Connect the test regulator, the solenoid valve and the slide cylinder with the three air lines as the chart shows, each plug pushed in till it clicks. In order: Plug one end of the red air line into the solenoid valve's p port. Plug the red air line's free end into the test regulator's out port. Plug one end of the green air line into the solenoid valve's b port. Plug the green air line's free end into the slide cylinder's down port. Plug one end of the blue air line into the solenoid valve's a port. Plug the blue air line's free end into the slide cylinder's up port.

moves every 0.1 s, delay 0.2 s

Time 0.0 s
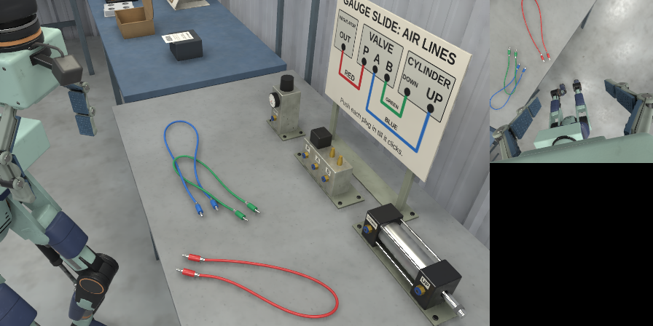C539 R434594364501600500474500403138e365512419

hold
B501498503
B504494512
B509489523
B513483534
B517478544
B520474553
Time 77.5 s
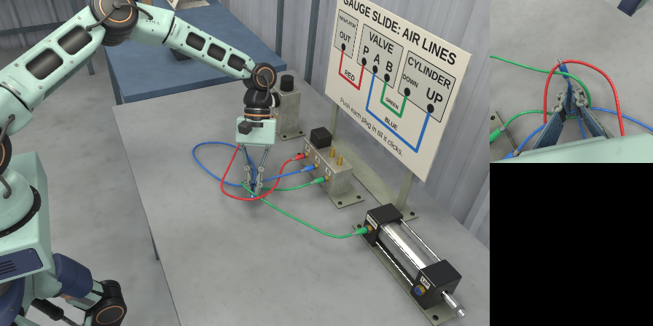C539 R504680441495587452401500511005e432578457

hold
R500498498504502500500
R501496497508505499500
R501494496512507498500
R501493496514509498500
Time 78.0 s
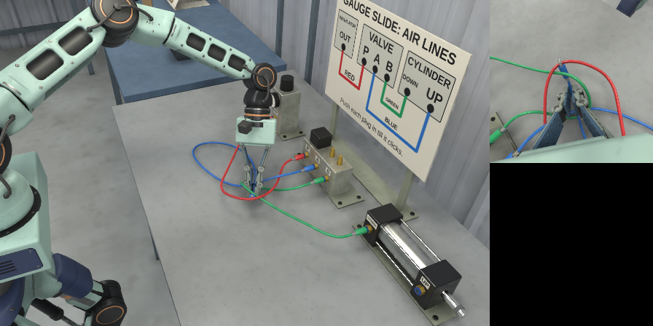C539 R504680441494589455401500514005e433574455

R501492496515509497500
R502492495516509496500
R501492495515509495500
R502492495515509495500
R502492496515509495500
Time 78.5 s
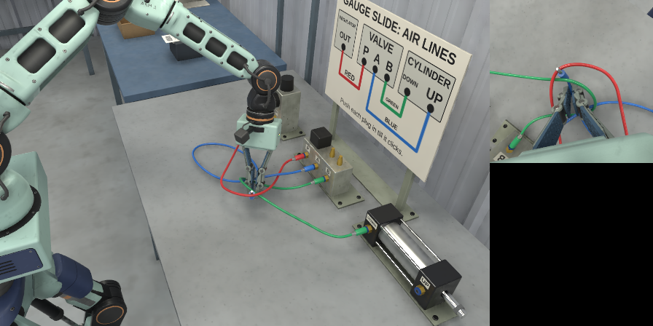C539 R504676439495598482404500530005e435558445

R502492496515509495500
R501492495514509494500
R501492495514509493500
R501492495514509493500
R501492494514509492500
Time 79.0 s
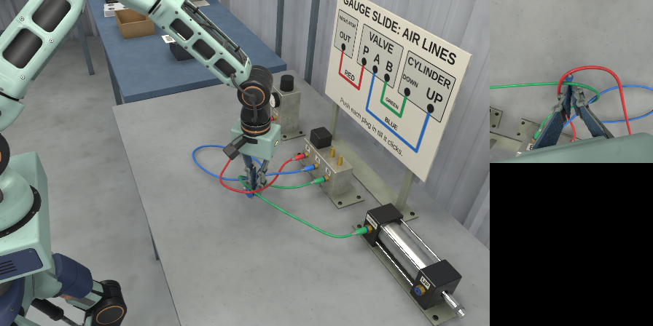C539 R505672436505599510411500545005e436543430

R500493493513509492500e501480467
R499494492513509491500e502482465
R498495492513509491500
R497496490512509491500
R495497488507506494500
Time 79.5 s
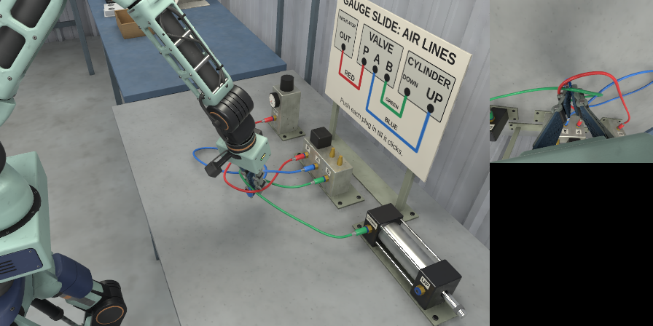C539 R505668433524592532420500560005e437533411

R494498486503502497500
R493499485
R493499484
R494499486
R495500487
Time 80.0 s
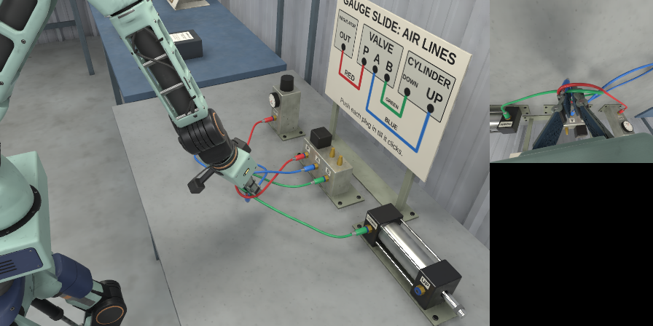C539 R502667428533586539424500565005e437530404

hold
R498499489499502501500
hold
hold
R498499489
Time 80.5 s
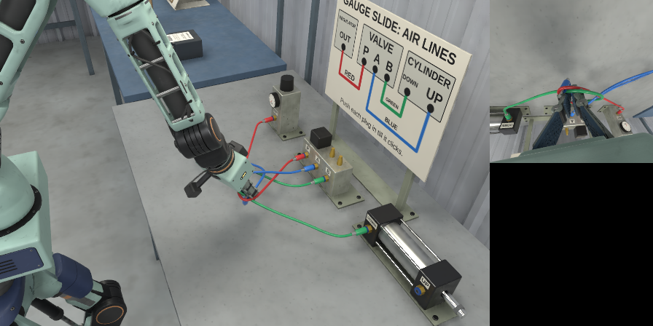C539 R501667427533586540424499565005e437530404

hold
hold
hold
hold
hold
hold
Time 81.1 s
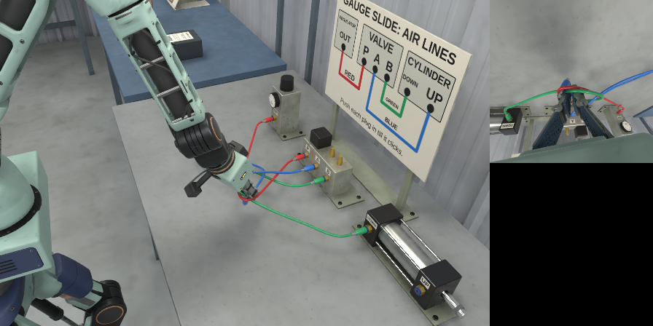C539 R501667427533586540424499565005e437530404

hold
hold
hold
hold
hold
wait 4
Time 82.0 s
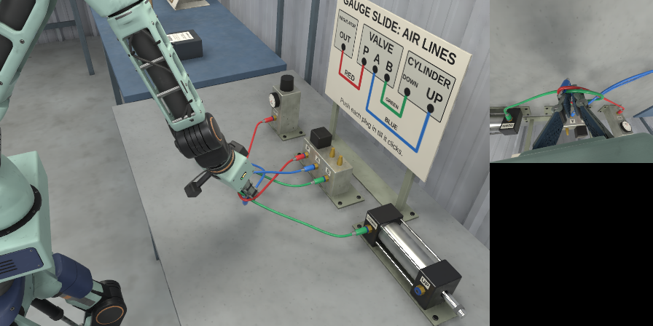C539 R501667427533586540424499565005e437530404

hold
hold
hold
hold
hold
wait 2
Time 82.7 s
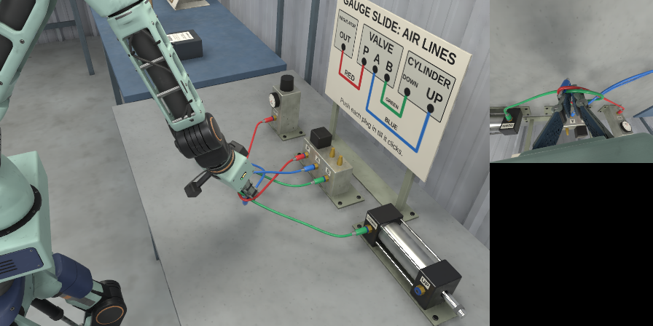C539 R501667427533586540424499565005e437530404

hold
hold
hold
hold
hold
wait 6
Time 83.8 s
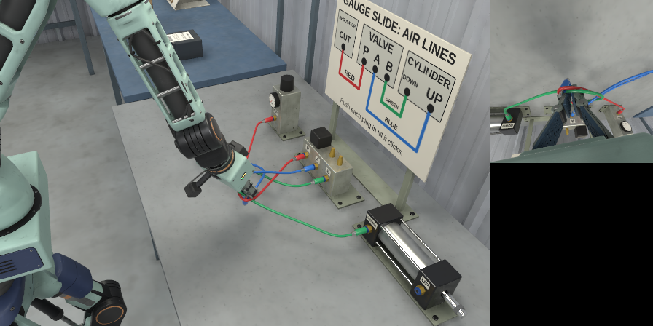C539 R501667427533586540424499565005e437530404

hold
hold
hold
hold
hold
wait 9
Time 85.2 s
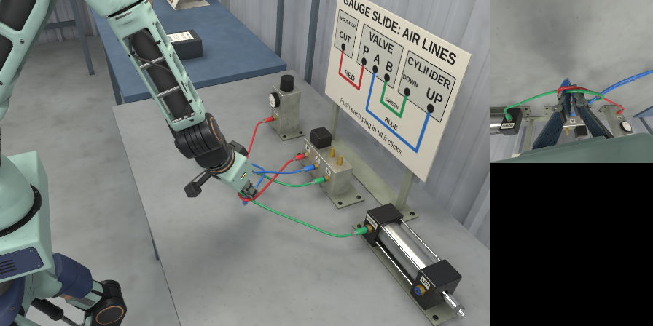C539 R501667427533586540424499565005e437530404

hold
hold
hold
hold
hold
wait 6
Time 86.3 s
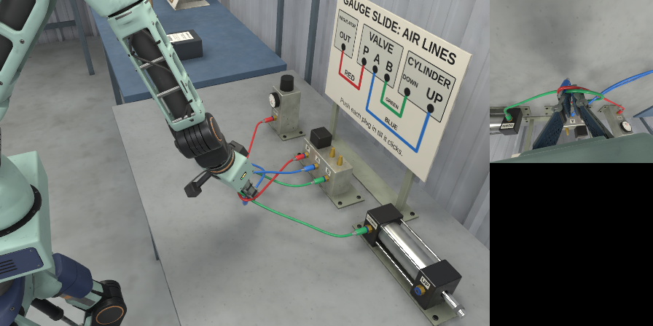C539 R501667427533586540424499565005e437530404

hold
hold
hold
hold
hold
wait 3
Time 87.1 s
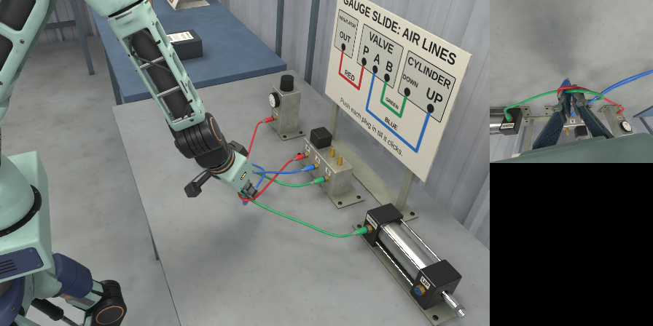C539 R501667427533586540424499565005e437530404

hold
hold
hold
hold
hold
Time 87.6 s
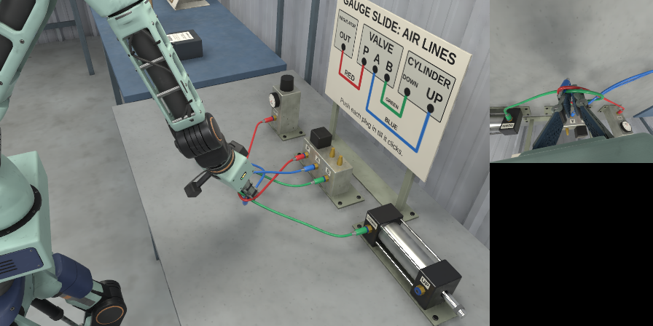C539 R501667427533586540424499565005e437530404

hold
hold
hold
hold
hold
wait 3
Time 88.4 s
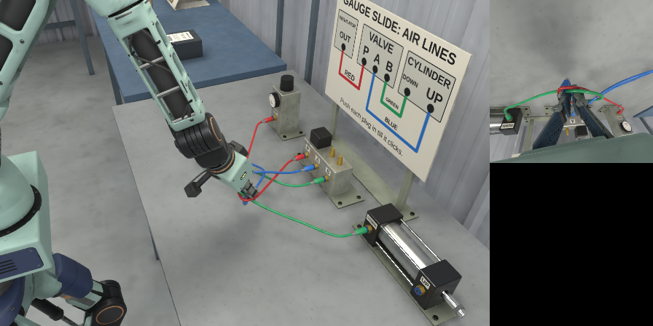C539 R501667427533586540424499565005e437530404

hold
hold
hold
hold
hold
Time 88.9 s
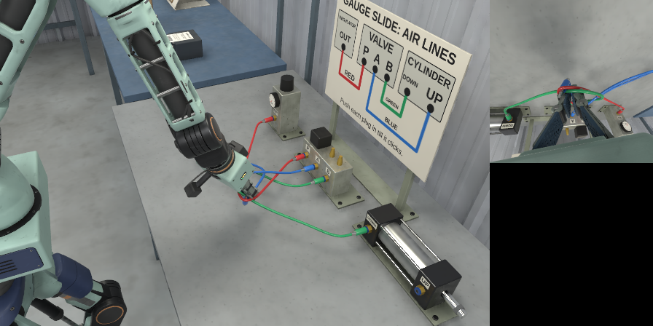C539 R501667427533586540424499565005e437530404

hold
hold
hold
hold
hold
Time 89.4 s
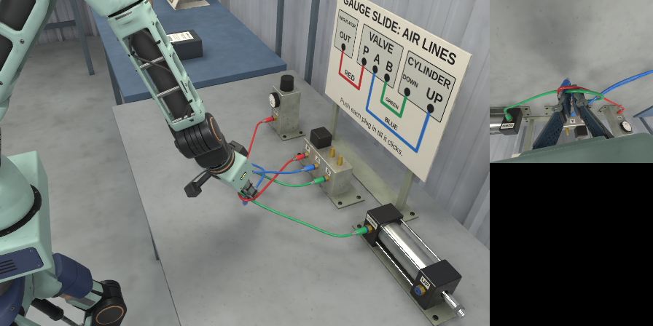C539 R501667427533586540424499565005e437530404

hold
hold
hold
hold
hold
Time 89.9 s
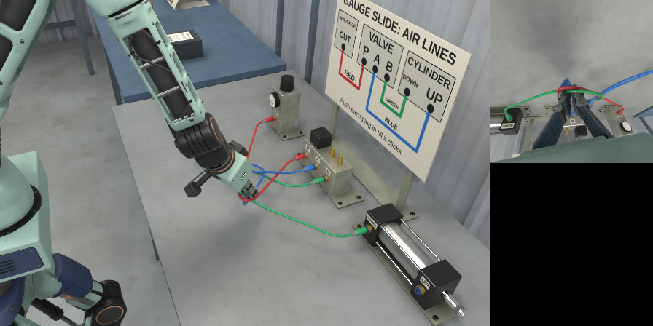C539 R501667427533586540424499565005e437530404

hold
hold
hold
hold
hold
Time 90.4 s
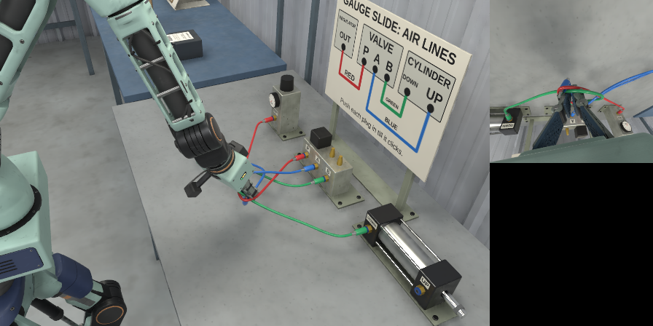C539 R501667427533586540424499565005e437530404

hold
R498499490
hold
hold
hold
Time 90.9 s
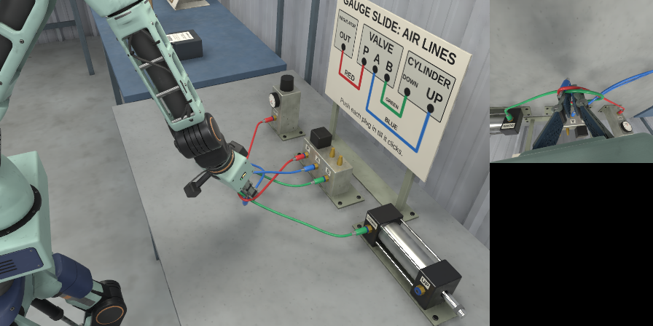C539 R501667426533586539424499565005e436530404

R500498495
R501498501
R502497508
R504496515
R505496520
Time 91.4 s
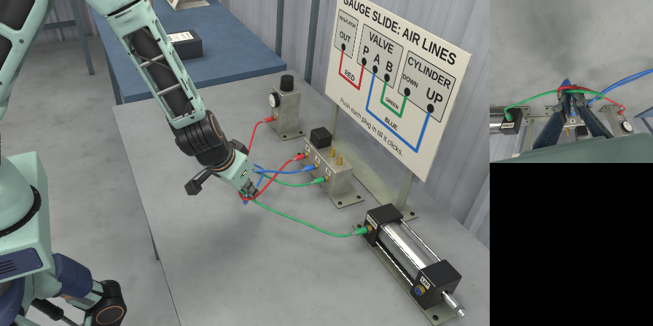C539 R502666428533586538425499566005e436530405

R505497522
R505497520
R504497518
R504498515
R503499510
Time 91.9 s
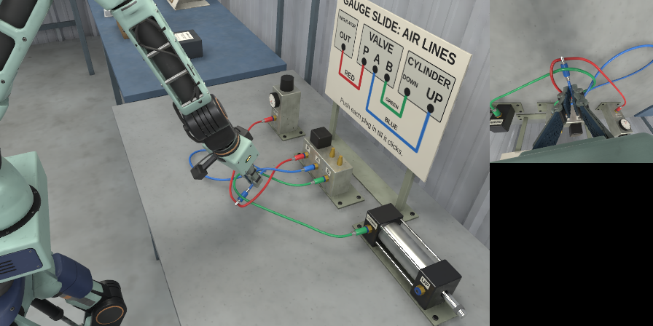C539 R504665439533586538425500566005e435530408

R502499506
hold
hold
hold
hold
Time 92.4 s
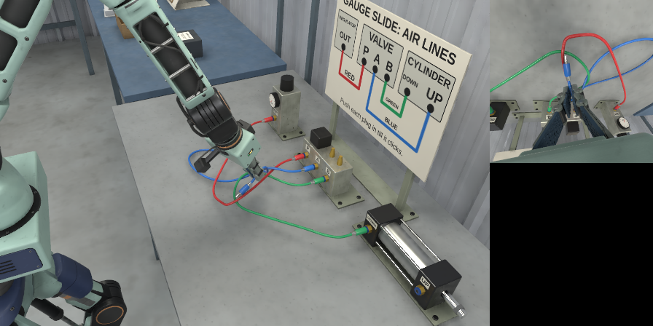C539 R505665442533586538425499566005e435531409

hold
hold
hold
hold
R500500495499495500500
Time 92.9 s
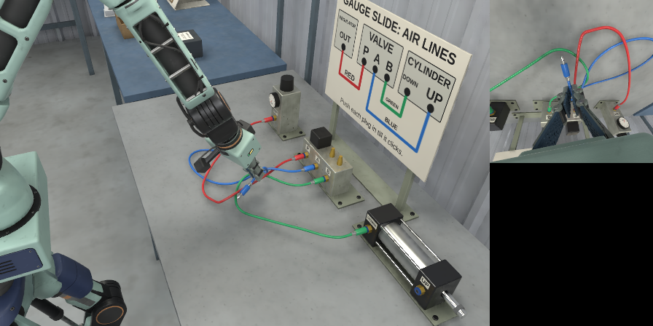C539 R505665442533586538425499566005e435531409

R501501489498491501500
R501502483497487503500
R501502481496484503500
R501502479495483503500
R501502478494483503500
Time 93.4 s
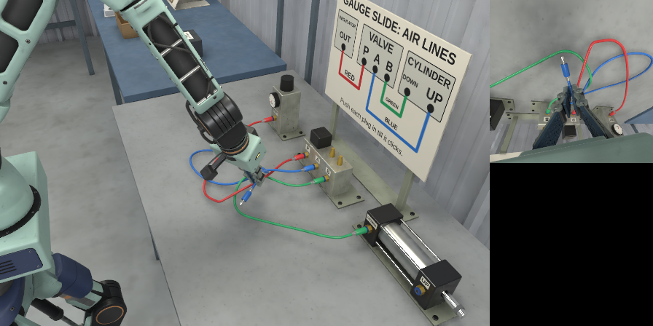C539 R506665435523589539414500550005e438532408

R501502479494483502500
R501502479495483502500
R501503479494483502500
R502503478494483501500
R501504479494483501500
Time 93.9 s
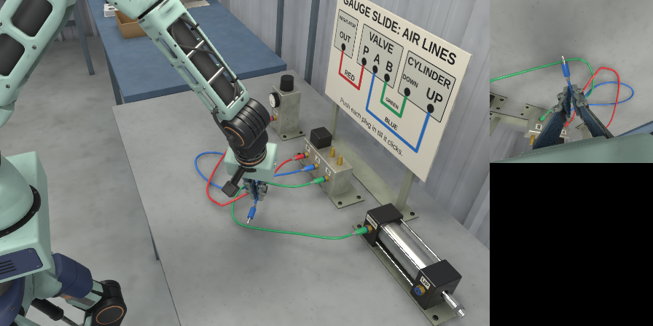C539 R506667423507594534402500520005e443536408

R501506480494483500500
R501507480494483500500
R502508480494483499500
R502511481494483499500
R501513483494483499500
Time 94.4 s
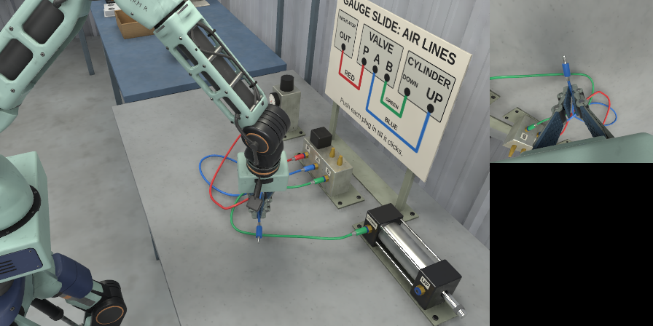C539 R507670412497597524401501487005e448540407

R501514486494483498500
R500516487494484498500
R500518489496487498500
R500518492498492499500
R501515494499497499500
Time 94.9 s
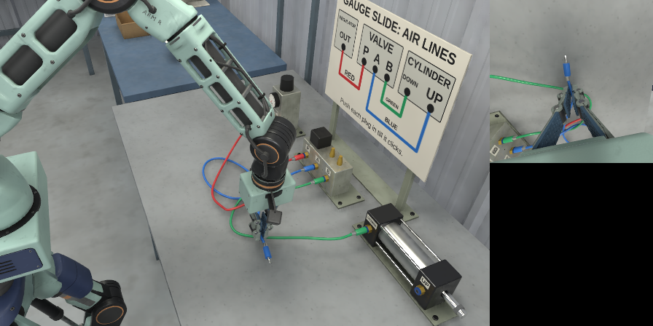C539 R507679404495599513409500458005e452546408

R500510497499499499521
R500505499
R500501500500500500500
R500500500
hold
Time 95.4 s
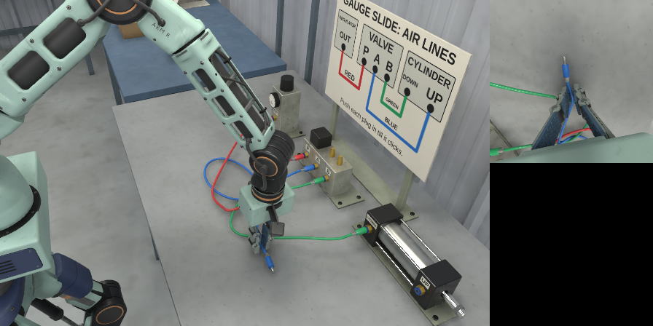C539 R508683403495599511411501455023e454548407

hold
hold
hold
R500491500499500499514
R501483499497501498500
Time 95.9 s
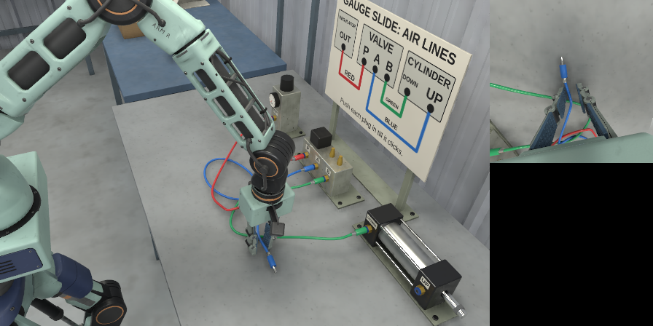C539 R508683403495599511411501455026e454548407

R502481497492503497500
R503484494488505495500
R506487491487506494500
R507489488486505495500
R509493487487505495500
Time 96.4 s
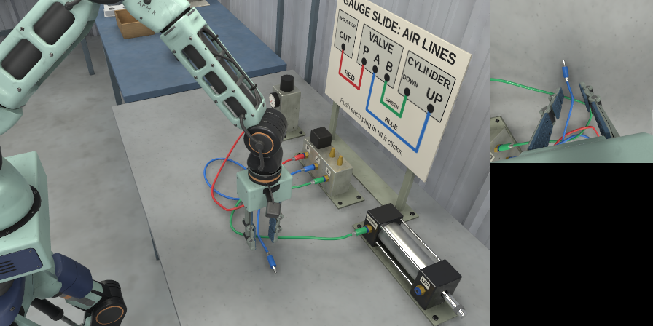C539 R509675400503600496408501461040e446543416

R509496488488505495500
R506498489490503497500
R504499493493502498500
R502500496496501499500
R501500499
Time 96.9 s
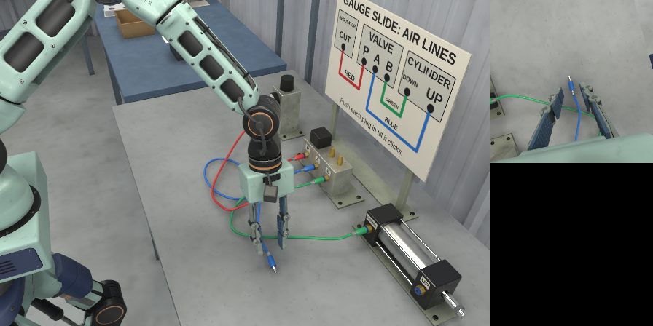C539 R513673394508597477405500468040e442548428

hold
hold
R500508500500500500487
R500517501
R500521501
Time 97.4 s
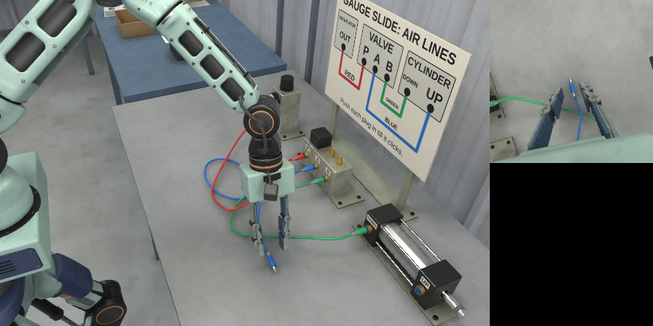C539 R513674394509597475405500468038e443549429

R500520500
R500516500500500499500
R500511500
R500505500
hold
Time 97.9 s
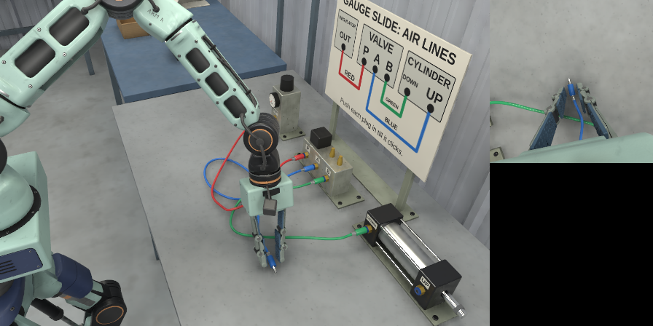C539 R513683394509596475405501468027e447555430

hold
R500500500500500500473
hold
hold
hold
hold
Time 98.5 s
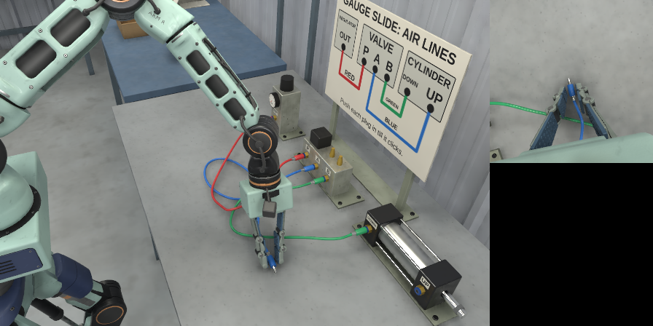C539 R513684394509596475405501468014e447555430

hold
hold
hold
R502490499500498500500
R505480497500495500500
R507475495499490500500
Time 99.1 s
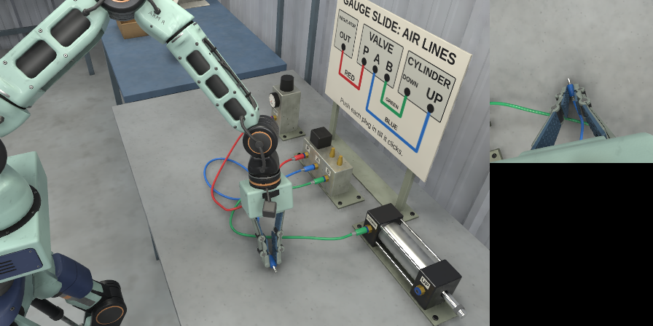C539 R513682394510596475406501467013e446554430

R509474493498485500500
R512475492498482499500
R513478490498482499500
R516481489498483499500
R519484488499483499500
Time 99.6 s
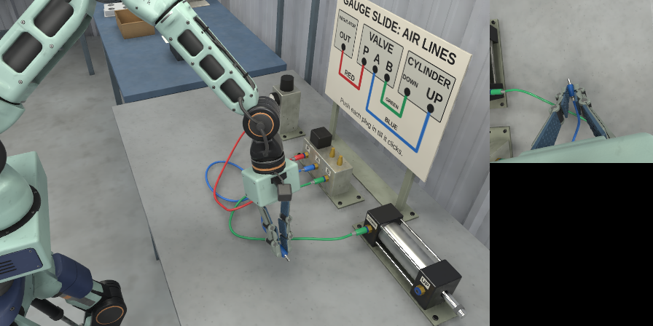C539 R519669390517596476418501442013e443544423

R520488486499482499500
R521491484499482499500
R523494485499482498500
R523497485499482498500
R523499484499482498500
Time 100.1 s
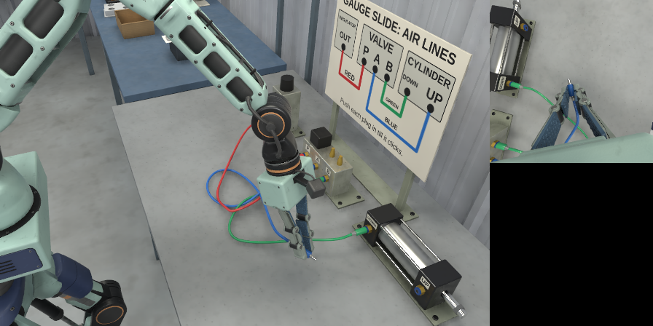C539 R530662383527595481442500418013e446540410

R523500484500483498500
R523500484500482498500
R522500484500482498500
R522500485500482498500
R523500485500482498500
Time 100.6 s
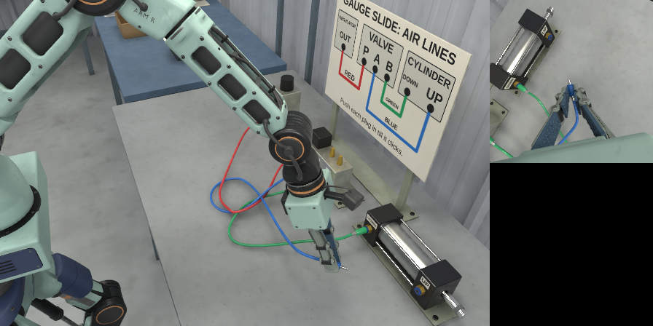C539 R543662374535593490473500404013e452541393

R523500485500482498500
R523502485500482498500
R524504487501482497500
R524506488501482497500
R524509490501482498500
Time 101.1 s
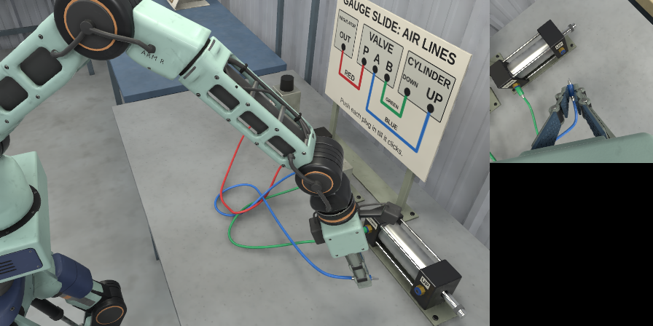C539 R556663366539592503507500400013e457548374

R523513494501483498500
R519516497501485497500
R515515500501487497500
R511514503500492499500
R509513503
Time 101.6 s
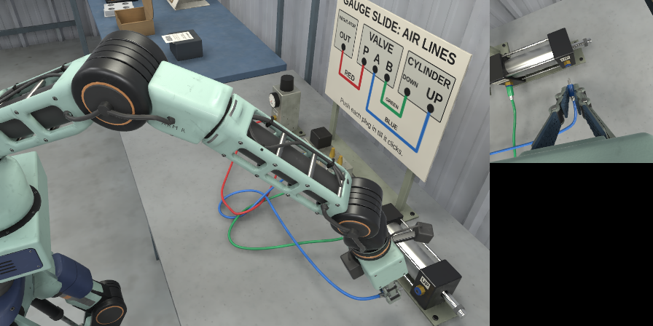C539 R567669362540590516536500407013e463563360

R505508503
hold
R500499500500500499500
hold
hold
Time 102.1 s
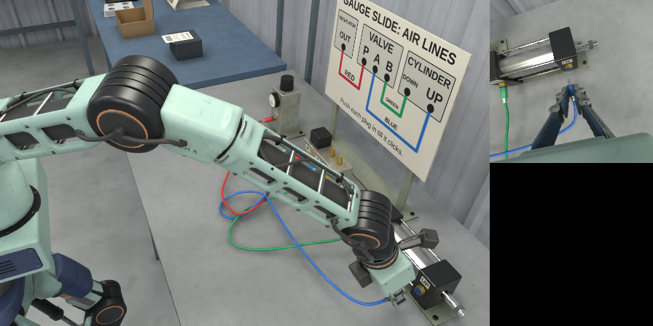C539 R569673363540590516538500408013e465567360

R503500497500499501500
R506500495
R509500497
R509500502
R508500504
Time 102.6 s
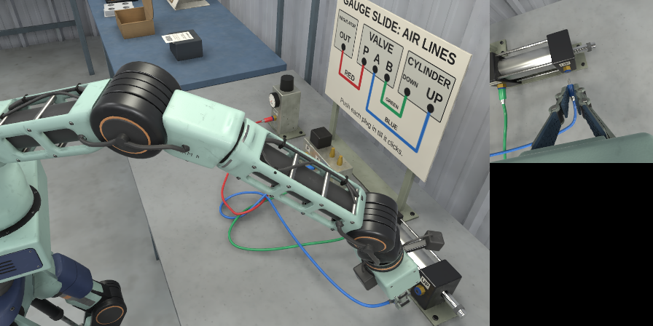C539 R572673362539591517539501408013e467570359

R508500503
R508500502
R507500503
R509500504
R510501504
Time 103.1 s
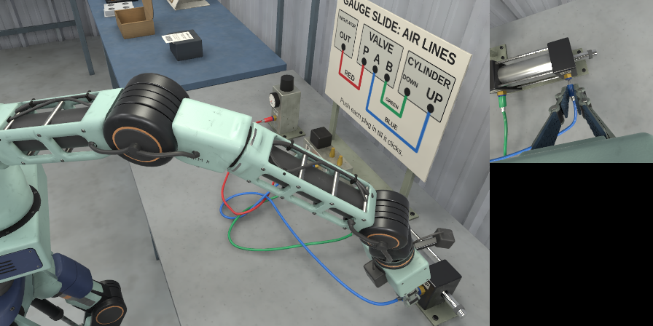C539 R576673364539591517539500408013e469575362

R510501504
R511501505
R511500505
R509500504500499498500
R505500502
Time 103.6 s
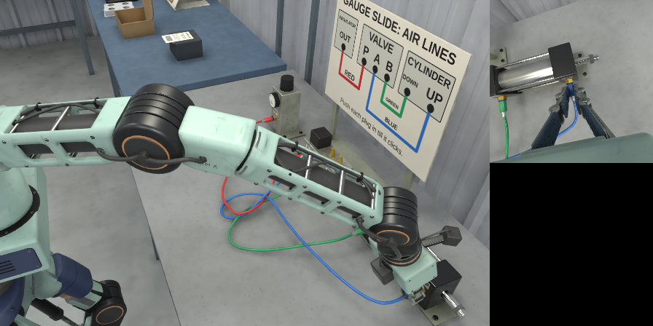C539 R578673365537591516539501408013e470579363

R501500500
R498500500
R497500499
R496500499500500500500
hold
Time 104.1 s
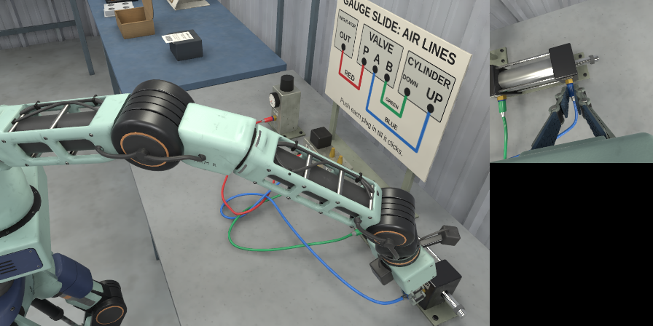C539 R578673365539590517539500408013e470577362

hold
R498500499500500501515
R500500500
hold
hold
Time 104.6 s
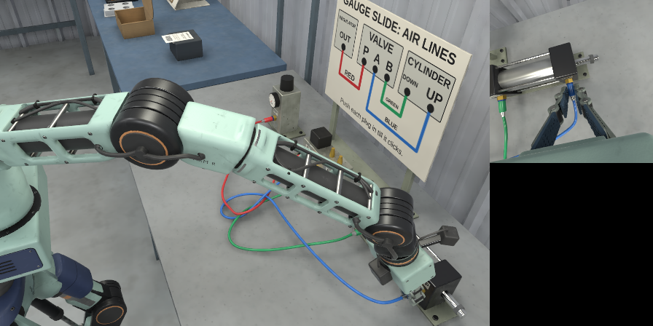C539 R578673364539590516539500408026e470577363

hold
hold
R496489498500500500512
R492477496
R486465494
R480462492
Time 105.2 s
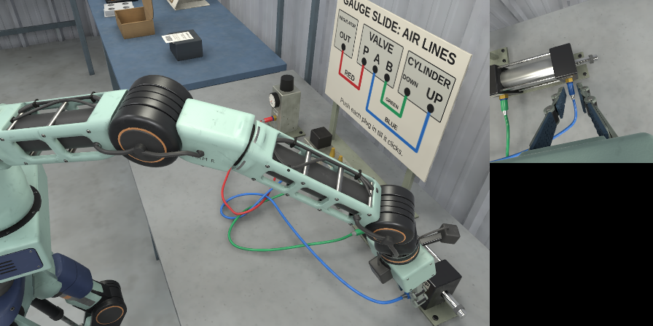C539 R576668364539590516539500408036e468572362

R477461491
R474463490
R473466490
R475470489
R481478492
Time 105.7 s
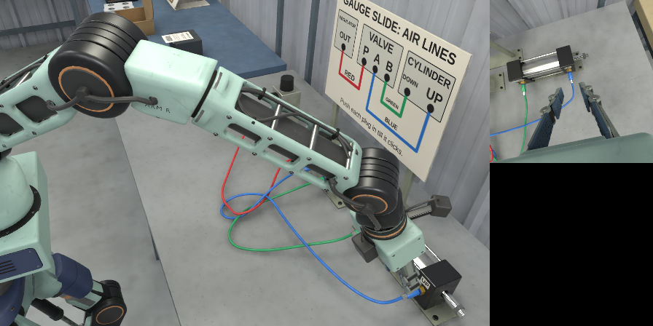C539 R563648359540590516539499408040e456550359

R486485494
R492493497
hold
hold
R501500501
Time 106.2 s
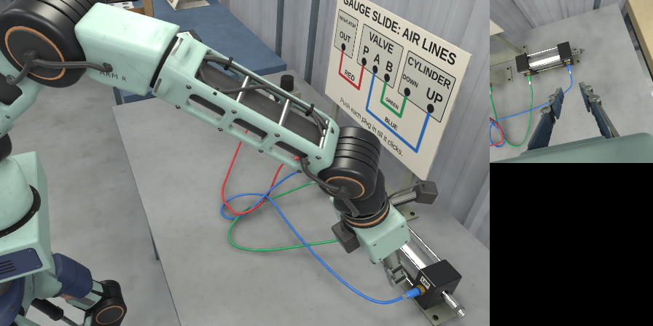C539 R557641356539591516539500408040e450543358

hold
hold
R496502512500500501490
R492503526
R489504539499500501500
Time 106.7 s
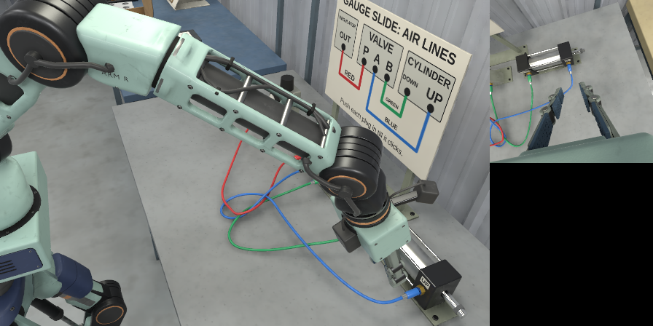C539 R556641358538591517539500408039e450543359

R487506545499500502500
R486507549499500503500
R485506548
R485506549499501502500
R486506548499501503500
